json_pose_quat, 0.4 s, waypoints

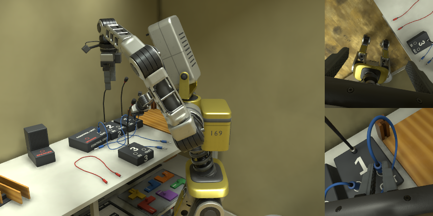R 328 -726 890, 34 -66 -67, -89 -46 0, 13. L 341 18 1322, 0 0 -100, 0 -100 0, 110. Base. Camera 121 1265 1688, 2 -93 -35, -100 -2 0
{"right": {"position": [0.328, -0.726, 0.890], "rotation": [0.210, 0.782, -0.473, 0.347], "gripper": 0.013}, "left": {"position": [0.341, 0.018, 1.322], "rotation": [0.000, 1.000, 0.000, 0.000], "gripper": 0.110}, "base": [0.000, 0.000, 0.000]}

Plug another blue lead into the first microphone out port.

{"right": {"position": [0.328, -0.726, 0.860], "rotation": [0.209, 0.782, -0.473, 0.347], "gripper": 0.000}}
